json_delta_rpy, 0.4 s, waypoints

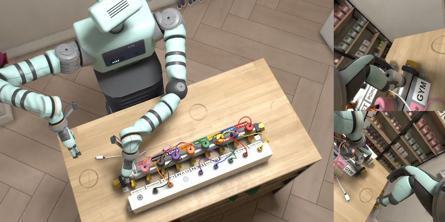R 442 -311 275, 0 0 -100, 100 0 0, 53, tips 13 6 104, 20 72 105, 6 72 105. L 572 -166 114, 0 -1 -100, -87 50 0, 27, tips 12 -18 104, 20 -57 106, 5 -58 105. Base. Camera 974 -88 1572, -38 11 -92, 37 93 -4

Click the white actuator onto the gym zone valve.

{"right": {"position": {"x": -0.3, "y": 0.3, "z": 0.2}, "rotation": {"roll": -0.1, "pitch": 0.0, "yaw": 0.0}, "grip": 0.66, "thumb": {"thumb_x": -0.2, "thumb_y": -0.2, "thumb_z": 0.0}, "index": {"index_x": 0.0, "index_y": 0.2, "index_z": 0.0}}, "left": {"position": {"x": -0.3, "y": 0.8, "z": -13.2}, "grip": 0.15, "thumb": {"thumb_x": 3.0, "thumb_y": -27.8, "thumb_z": -9.8}, "index": {"index_x": -1.9, "index_y": 14.5, "index_z": -4.3}, "middle": {"middle_x": 0.0, "middle_y": 15.0, "middle_z": -6.0}}, "base": {"forward": 0.0, "left": 0.1, "turn_left": 0.0}}
